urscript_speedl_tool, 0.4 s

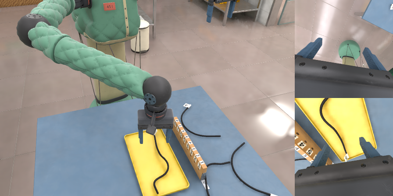R 25 624 544, 0 100 0, -100 0 -5, 80. L 325 391 1059, 0 100 0, -89 0 -46, 110. Camera 692, 0 63 78, 100 0 0

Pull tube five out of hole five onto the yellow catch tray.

speedl(in_tool([-0.002, 0.001, -0.167, 0.00, 0.00, 0.00]), a=5) # right
rq_move(1) # right
speedl(in_tool([-0.001, 0.000, 0.000, 0.00, 0.00, 0.00]), a=5) # left
rq_move(0) # left
